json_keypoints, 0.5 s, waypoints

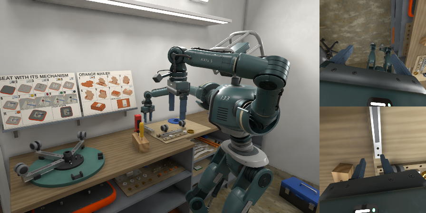R 376 -591 902, -1 0 -100, -88 -48 1, 43. L 430 213 1202, 0 0 -100, 0 -100 0, 110. Base. Camera 682 889 1408, -25 -93 -25, -97 26 1
{"right": {"points": [376.9, -590.9, 1021.7, 403.7, -576.3, 901.5, 348.5, -606.1, 901.9]}, "left": {"points": [430.4, 213.3, 1321.9, 430.4, 148.2, 1202.0, 430.4, 278.2, 1201.9]}, "base": [0.0, 0.0, 0.000]}

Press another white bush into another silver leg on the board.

{"right": {"points": [360.2, -609.8, 981.1, 388.3, -597.8, 860.9, 330.4, -622.0, 861.3]}, "left": {"points": [430.4, 213.1, 1322.0, 430.5, 148.1, 1202.1, 430.4, 278.1, 1202.0]}, "base": [0.1, 0.1, 0.000]}
